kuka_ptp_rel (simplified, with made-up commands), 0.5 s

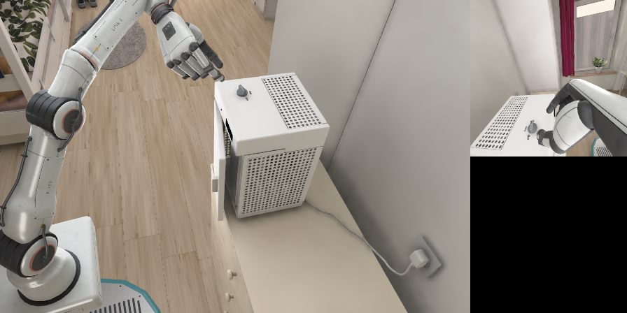R joints -44 33 40 -124 151 78, 647 236 479, 67 -22 -71, -26 -96 6, 28, tips 22 32 176, 21 101 178, 9 62 105, -14 57 94, -30 56 85. Torso joints 583. Camera 385 -548 1031, 26 62 -74, 94 -34 5

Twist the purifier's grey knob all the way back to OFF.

PTP_REL {A1 -0.07, A2 5.23, A3 -4.08, A4 -4.54, A5 3.69, A6 4.51}
GRIP(27.7)
